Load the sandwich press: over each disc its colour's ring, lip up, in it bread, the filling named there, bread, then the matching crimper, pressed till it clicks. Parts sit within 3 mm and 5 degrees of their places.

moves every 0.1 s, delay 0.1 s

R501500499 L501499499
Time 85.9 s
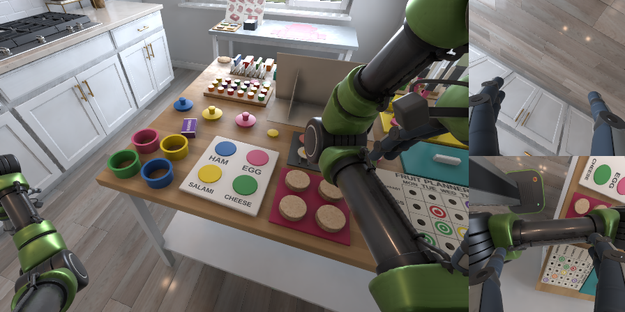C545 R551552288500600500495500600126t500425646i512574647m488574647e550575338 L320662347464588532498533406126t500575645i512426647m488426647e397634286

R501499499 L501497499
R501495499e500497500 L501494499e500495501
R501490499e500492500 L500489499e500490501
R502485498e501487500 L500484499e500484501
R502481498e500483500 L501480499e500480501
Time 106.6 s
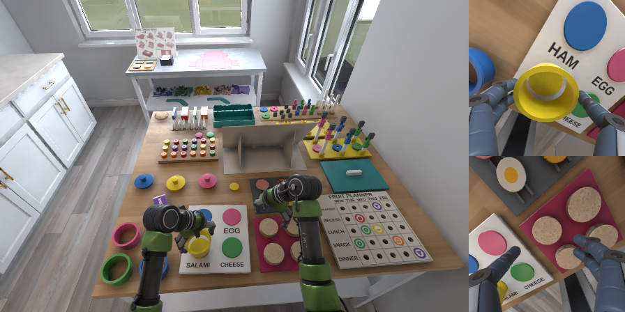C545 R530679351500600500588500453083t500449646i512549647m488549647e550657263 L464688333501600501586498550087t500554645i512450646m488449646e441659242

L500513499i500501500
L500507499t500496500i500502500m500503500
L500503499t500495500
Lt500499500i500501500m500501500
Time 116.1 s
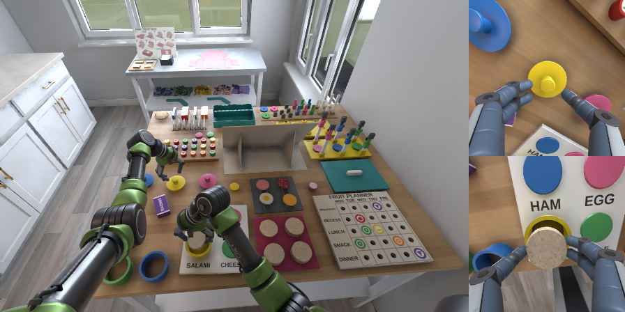C545 R464681332500600500600500502058t500462645i512536646m488537646e532654268 L428686408500600501583499555044t500531645i512470646m488470646e428623312

R503515500
R502512499
R501506499
Rt500503500
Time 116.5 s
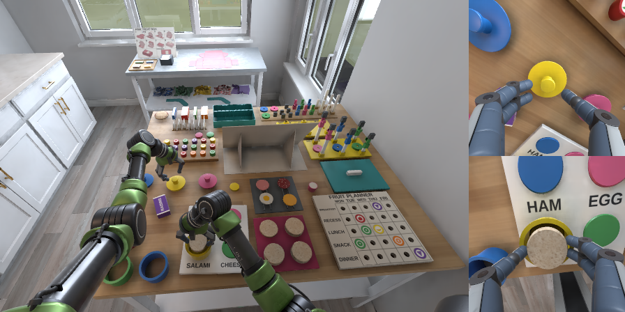C545 R465686333499600500600501502057t500462645i512537646m488537647e534655267 L428686408500600501583499555044t500531645i512470646m488470646e428623312

R501500499t500501500i500499500m500499500
Rt500499500i500501500m500501500
Rt500498500i500502500m500502500
Rt500497500i500504500m500504500
Rt500496500i500505500m500505500
Rt500488500i500512500m500514500
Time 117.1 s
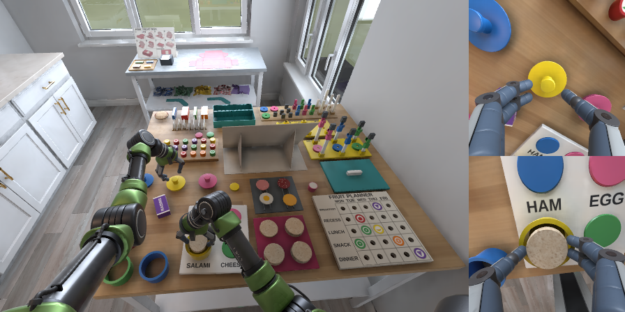C545 R465687333500600500600500502062t500460645i512539646m488539646e534655267 L428686408500600501583499555044t500531645i512470646m488470646e428623313

Rt500486500i500514500m500518499
Rm500518499
Rm500506500
Ri500502500m500499500
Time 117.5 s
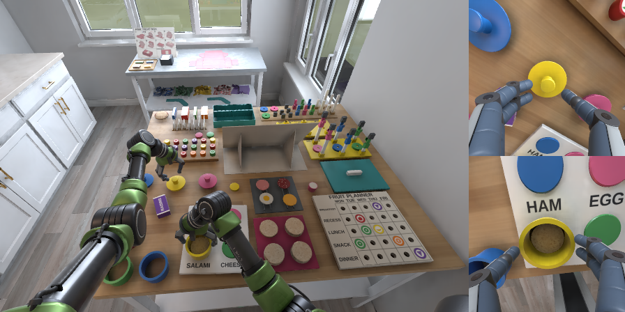C545 R465687333500600500600500502090t500447645i512552646m488556646e534655267 L428686408500600501583499555044t500531645i512470646m488470646e428623313

Rm500496500
Rm500497500
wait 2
R502494500t500501500i500499500m500498500
R506489503
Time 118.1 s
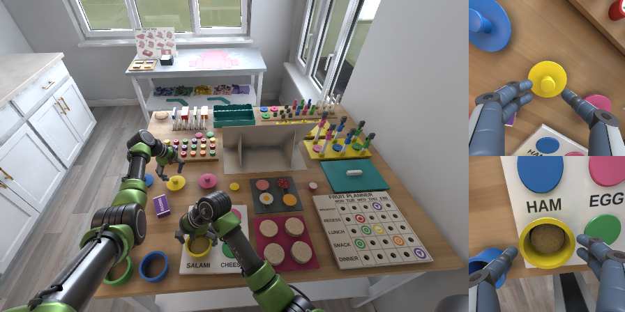C545 R465687333500600500600500502092t500445645i512554646m488555646e534655267 L428686408500600501583499555044t500531645i512470646m488470646e428623312

R517486513500501500500
R530488523500502500500t500505500i500495500m500495500
R541492532500503500500t500506500i500489500m500494500
R547495537500503500500t500506500i500495500m500494500
